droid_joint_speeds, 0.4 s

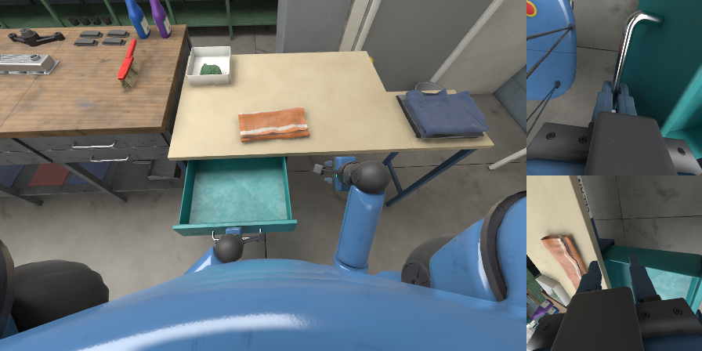R joints 11 -10 145 9 -102 84, 424 -245 915, 55 6 -83, -84 2 -55, 42. L joints -48 -29 123 -14 -82 138, 271 83 709, 33 0 -95, 95 -1 33, 11. Torso joints 603. Base. Camera 96 -4 1511, 48 -3 -88, -6 -100 0

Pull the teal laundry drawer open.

[0.00, 0.00, 0.00, 0.00, 0.00, 0.00, 0.55, 0.01, 0.00, 0.00, 0.05, -0.03, -0.03, 0.77, 0.000, 0.001, 0.001, 0.000]
